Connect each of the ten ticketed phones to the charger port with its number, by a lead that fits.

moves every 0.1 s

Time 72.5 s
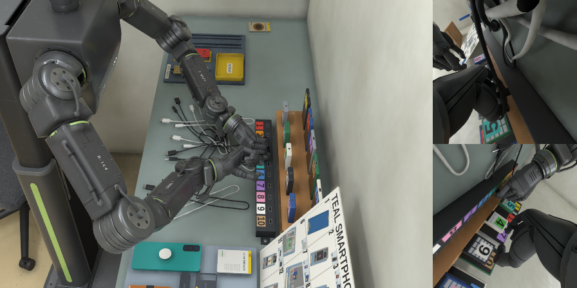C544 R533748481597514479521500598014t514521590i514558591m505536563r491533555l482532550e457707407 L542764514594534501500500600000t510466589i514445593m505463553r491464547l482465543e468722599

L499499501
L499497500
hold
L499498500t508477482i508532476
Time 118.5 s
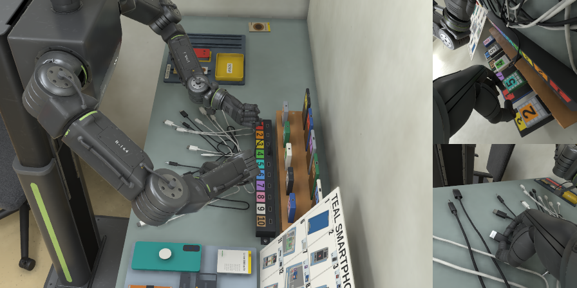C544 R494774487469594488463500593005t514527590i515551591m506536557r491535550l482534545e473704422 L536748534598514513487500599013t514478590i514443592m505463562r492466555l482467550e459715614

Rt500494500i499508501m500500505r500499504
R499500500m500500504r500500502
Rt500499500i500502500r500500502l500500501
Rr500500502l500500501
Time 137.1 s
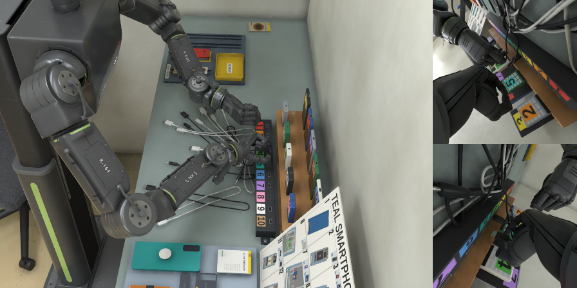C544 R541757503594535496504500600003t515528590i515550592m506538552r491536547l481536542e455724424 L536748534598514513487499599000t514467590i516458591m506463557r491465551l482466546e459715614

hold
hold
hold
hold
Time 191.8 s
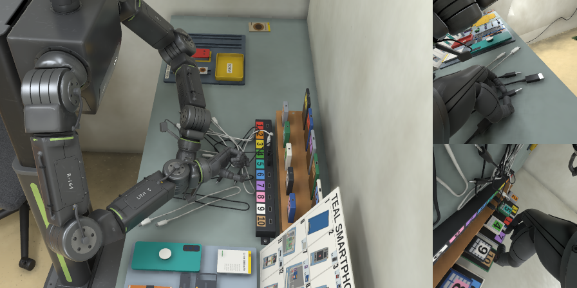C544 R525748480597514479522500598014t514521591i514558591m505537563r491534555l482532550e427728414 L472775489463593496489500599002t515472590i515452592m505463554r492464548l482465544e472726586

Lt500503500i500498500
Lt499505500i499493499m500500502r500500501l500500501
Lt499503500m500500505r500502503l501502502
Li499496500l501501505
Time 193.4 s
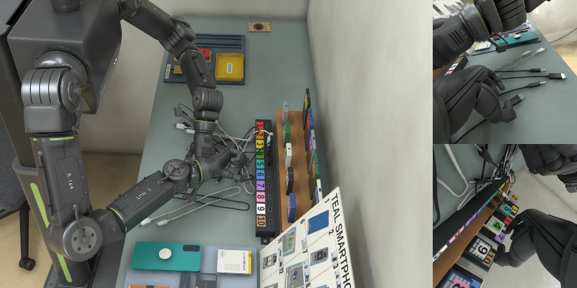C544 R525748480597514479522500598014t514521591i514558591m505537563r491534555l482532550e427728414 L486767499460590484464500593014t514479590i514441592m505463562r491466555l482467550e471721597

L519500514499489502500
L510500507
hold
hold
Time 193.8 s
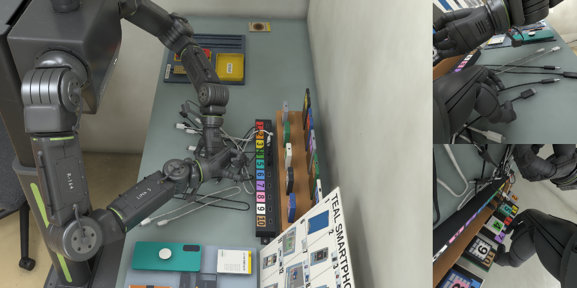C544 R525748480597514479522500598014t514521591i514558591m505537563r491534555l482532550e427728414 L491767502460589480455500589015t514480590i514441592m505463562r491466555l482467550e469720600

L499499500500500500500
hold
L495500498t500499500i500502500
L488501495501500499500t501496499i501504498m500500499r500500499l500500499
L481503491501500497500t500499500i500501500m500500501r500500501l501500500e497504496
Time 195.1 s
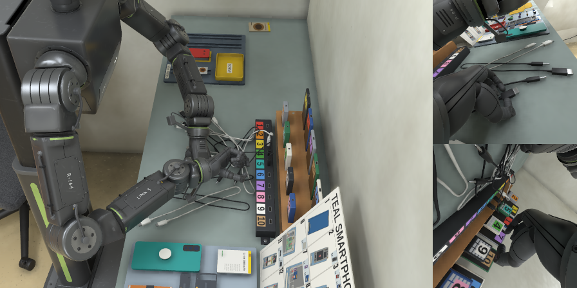C544 R525748480597514479522500598014t514521591i514558591m505537563r491534555l482532550e426728414 L482774498463591481455500589008t515475590i515446591m505463562r492466555l482467550e466724597

L499503500
hold
Lt500498500i500502500
Lt500496500i500505500
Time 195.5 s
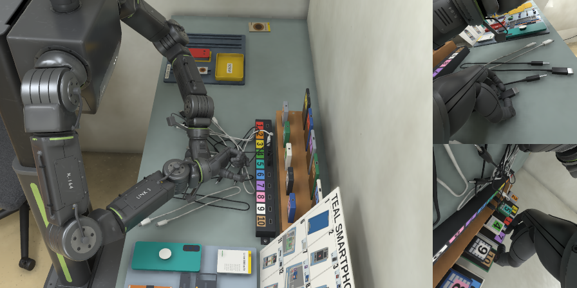C544 R525748480597514479522500598014t514521591i514558591m505537563r491534555l482532550e426728414 L482775498463591481455500589008t515475590i515446591m505463562r492466556l482467550e466724597

hold
Li500505500
Lt499501500i500501500
Lt500498499i501503499m500500499r500500498l500500499
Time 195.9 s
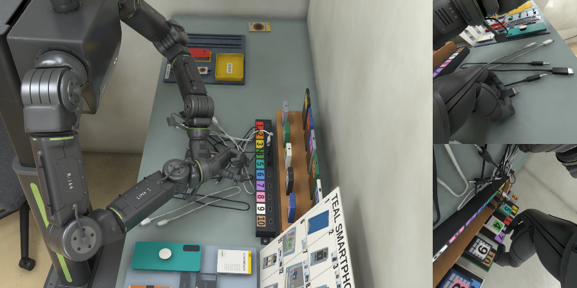C544 R525748480597514479522500598014t514521591i514558591m505537563r491534555l482532550e426728414 L483775498463591481455500589005t515474590i515449592m505463562r492466556l482467550e466724597

Lt500496498i501505498m500500497l501500498
Li501505498r500500497
Lm500500497l501500498
Lt500495499m500500497r500500498l501500498
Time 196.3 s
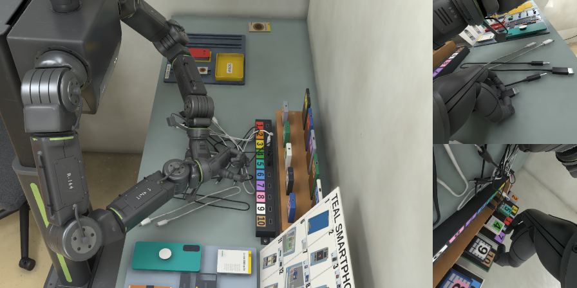C544 R525748480597514479522500598014t514521591i514558591m505537563r491534555l482532550e426728414 L483775498463591481455500589004t515473590i515450591m505463559r492466553l482467548e466724597

Lr500500498
Li500505498m500500497r500500498l500500498
hold
L499499500t501492496i502509496m500500498r500500498l500500498
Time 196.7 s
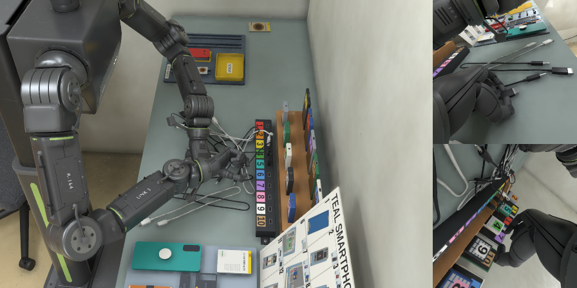C544 R525748480597514479522500598014t514521591i514558591m505537563r491534555l482532550e426728414 L483775498463591481455500589003t515473590i515450591m505463556r492466551l482467546e466724597

L499496501t502487494i503513493m500499498r500499498
L499491501t502485493i503514492l500499498
L500485501500500499500t501489495i502511495m500499498r500499498
L502480502501501497500t500493497i501507497
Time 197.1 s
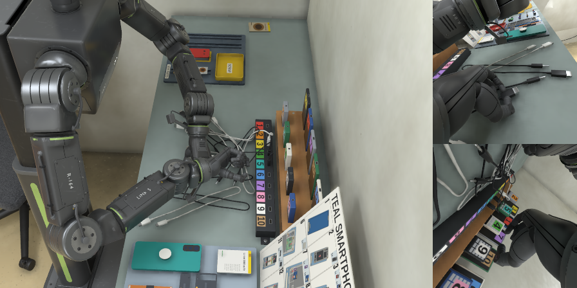C544 R525748480597514479522500598014t514521591i514558591m505537563r491534555l482532550e426728414 L483772498464591481455500589004t515472590i515450592m505462553r492465548l482466544e466724598

L505475505502502494500l500499499
L509474508503503489500r500499499
L513477512503504484500l500499499
L517482515504505480500
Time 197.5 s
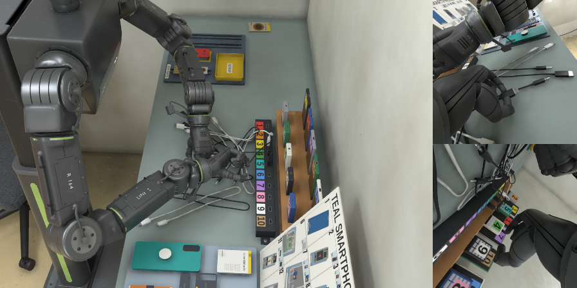C544 R525748480597514479522500598014t514521591i514558591m505537563r491534555l482532550e426728414 L485765500472595485458502591004t515472590i515450592m505462553r492465547l482465543e468721600

L519486516504506478500r499499499
L519489517505506477500
L519490517505506477500
L519491517505505477500
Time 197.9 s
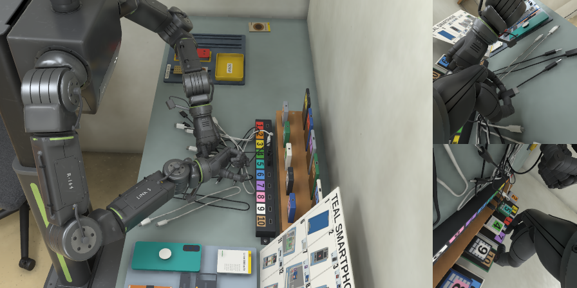C544 R525748480597514479522500598014t514521591i514558591m505537563r491534555l482532550e426728414 L494761506500600492466508594004t515472591i515450592m505462553r491464547l482465543e469718604

L519491517505506477500
L519491517505506477500
L519491517505506476500
R500499502 L519492517504505476500
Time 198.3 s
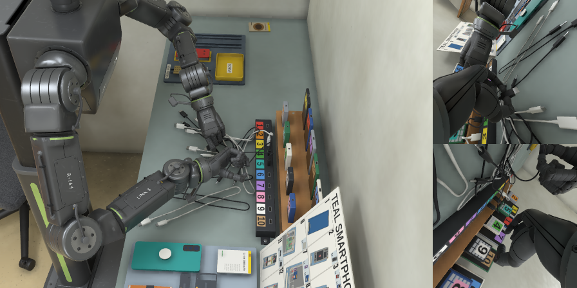C544 R525748480597514479522500598014t514521591i514558591m505537563r491534555l482532550e426728414 L501758512525597497475510596004t515472591i515450592m505462553r491464547l482465543e468715608

R501498505 L519492517504505476500
R503496509 L520492518505505477500
R504495512 L520492518505506477500
R505495514 L520493518505506477500
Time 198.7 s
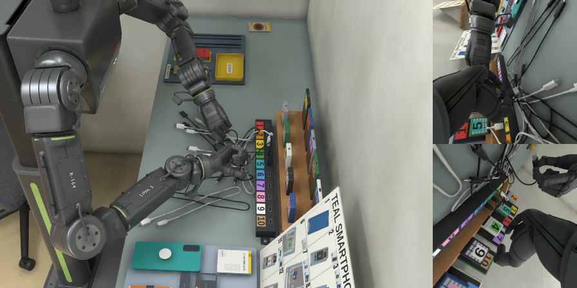C544 R526747483597514478522500598014t514521591i514558591m505537563r491534555l482532550e428728415 L509755518549587499483510598004t515472590i515450592m505462553r491464547l482465543e465713612

R506495516 L520493518505506477500
R508495518 L521494517505506476500
R508496521 L522494518505505476500
R509497522 L524496517504505476500
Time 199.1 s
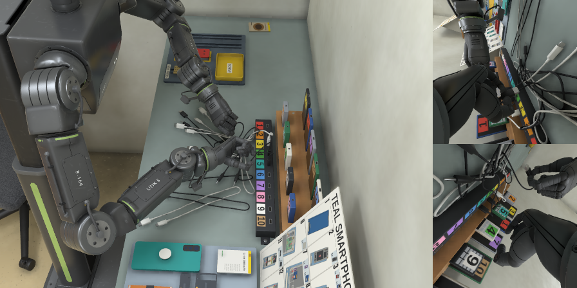C544 R529746489597514478522500598014t514521591i514558591m505537563r491534555l482532550e433730419 L517753524570571500492508599004t515472590i515450592m505462553r491464547l482465543e462711616

R509499523 L527497518504505477500
R509501522 L531499517505506477500
R509502521e516505517 L535502517505506477500
R508503519 L539505515505505478500
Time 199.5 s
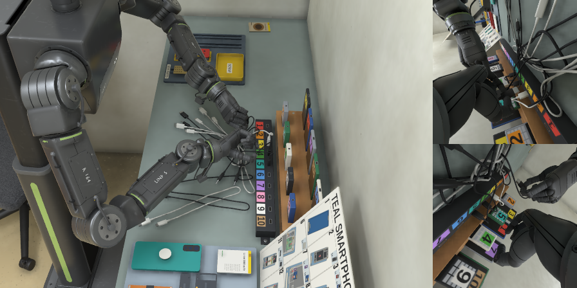C544 R532746496597514478522500598014t514521591i514558591m505537563r491534555l482532550e438732425 L528752530586551498501504600004t515472590i515450592m505462553r491464547l482465543e459711618

R507504516 L541510512504504482500
R506504514 L539513508503503487500t501492496i502508496
R504504512 L532513504t501490496i502510495
R503503509 L522510501t501489495i502511494
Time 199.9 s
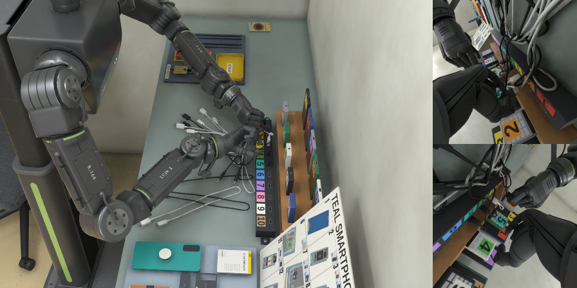C544 R534748501597514478522500598014t514521591i514558591m505537563r491534555l482532550e441733429 L541756532592538496504500600004t515472591i515450592m505462553r491464547l482465543e459715615

R501502506 Lt501490495i502510494
L504502499t500492496i501508496
hold
hold
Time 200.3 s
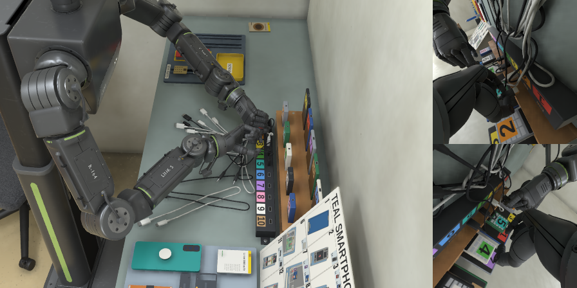C544 R534748502597514479522500598014t514521591i514558591m505537563r491534555l482532550e441734431 L543757532593538496504500600004t515472591i515450592m505462553r491464547l482465543e460716613

hold
hold
R499499499
R499499498
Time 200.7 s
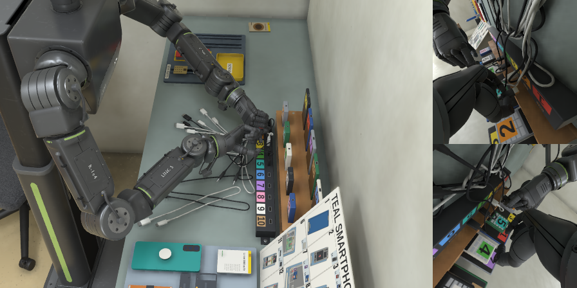C544 R535748502597514479522500598014t514521591i514558591m505537563r491534555l482532550e441734431 L543757532592538496504500600004t515472591i515450592m505462553r491464547l482465543e460716613

hold
hold
hold
hold
L500501500499500498500t501493497i502507496
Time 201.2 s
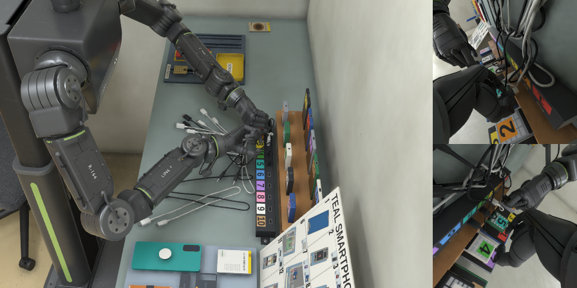C544 R535748502597514479522500598014t514521591i514558591m505537563r491534555l482532550e441734431 L543757532592538496504500600004t515472591i515450592m505462553r491464547l482465543e460716613

L500503500499499497500
L500505500499499497500t500494498i501507497
L500506500499499497500
L500506500i500506497
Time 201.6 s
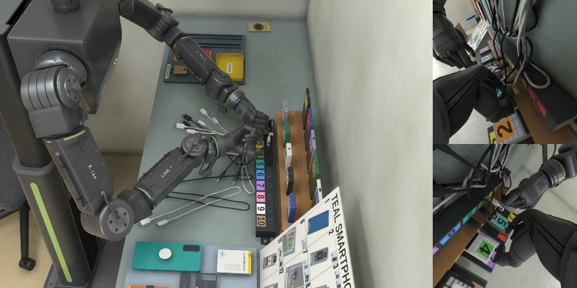C544 R534748502597514479522500598014t514521591i514558591m505537563r491534555l482532550e441734431 L543758532594535496504501600004t514473591i515450592m505462553r491464547l482465543e457719611

L499507500
hold
hold
hold
Lt501494497
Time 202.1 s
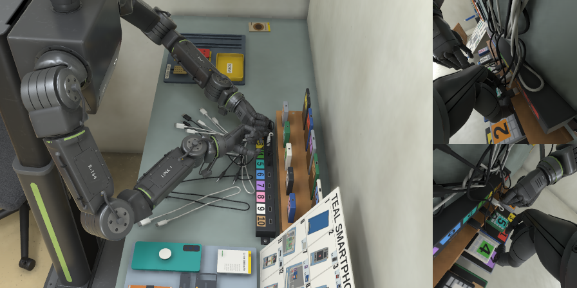C544 R535748502597514479522500598014t514521591i514558591m505537563r491534555l482532550e441734431 L543760533594534496503502600004t514473591i515450592m505462553r491464547l482465543e455721610

Lr500500501
hold
hold
L499500499499498500500
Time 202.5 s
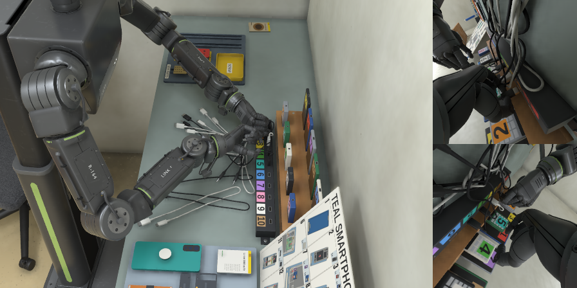C544 R535748502597514479522500598014t514521591i514558591m505537563r491534555l482532550e441734431 L543760533594534496503502600004t515473591i515450592m505462553r491464548l482465543e455721610

L499500499498498500500
L498501499
L498502500
L499502500
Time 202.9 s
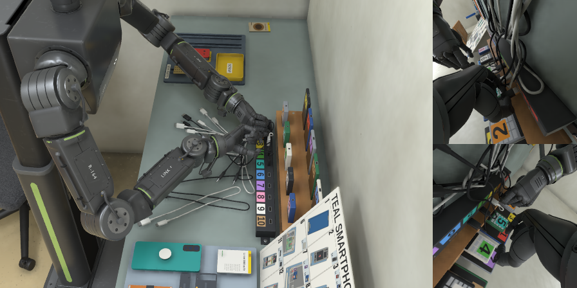C544 R534748502597514479522500598014t514521591i514558591m505537563r491534555l482532550e441734431 L543760532594534497502503600004t515473591i515450592m505462553r491464548l482465543e454723609

L499502500
L499502500
L499502500
hold
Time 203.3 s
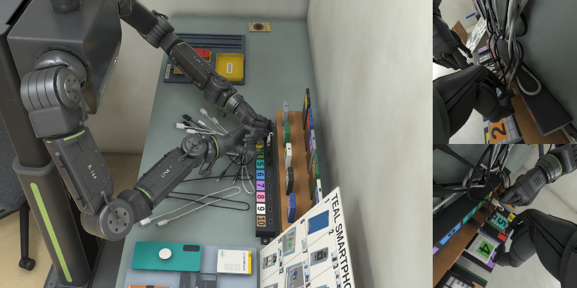C544 R534748502597514479522500598014t514521591i514558591m505537563r491534555l482532550e441734431 L543761533594534497502503600004t515473591i515450592m505462553r491464548l482465543e454723608

Lt501493497i502507496
Lt501492497i502508496r500500499
Lt501491496i502509495
Lt501490495i501510494
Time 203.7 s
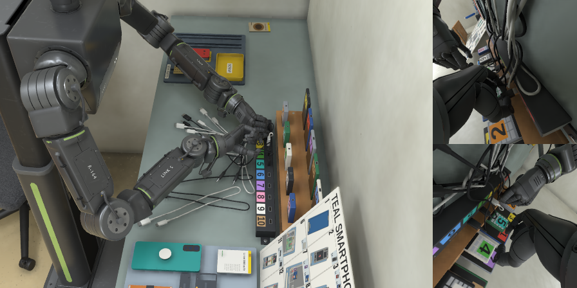C544 R534748502597514479522500598014t514521591i514558591m505537563r491534555l482532550e441734431 L543761533594534497502503600004t514472591i516450592m505462553r491464547l482465543e453724608

Lt502486493i502514492
Lt504478486i505521485m500500501r500500501l500501501
L499500500500499499500t505472479i507526478
L499501500500500499500t505472478i507526477
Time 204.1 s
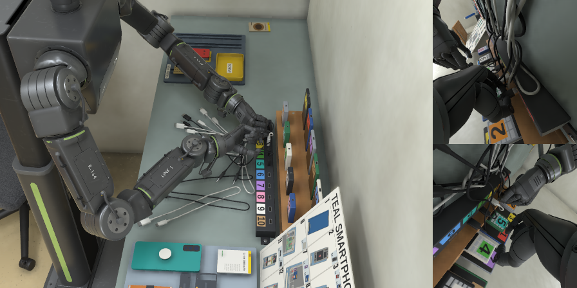C544 R534748502597514479522500598014t514521591i514558591m505537563r491534555l482532550e441734431 L543761533594534498501503600003t514472591i515451592m505462554r491464548l481465543e453724608

L499503500500501500500t505471478m500500499r500500499
L499504500500498500500l500499499
L499505500500494500500i507527476
L499506500500495500500
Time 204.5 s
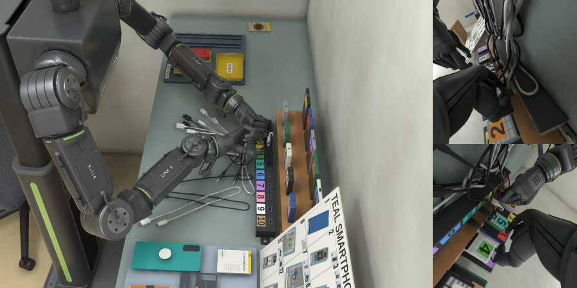C544 R534748502597514479522500598014t514521591i514558591m505537563r491534555l482532550e441734431 L543762533594534499500503600002t514470591i515449593m505462553r491464547l481465543e452725607

L499506501500499500500
L499506502
L499507502
hold
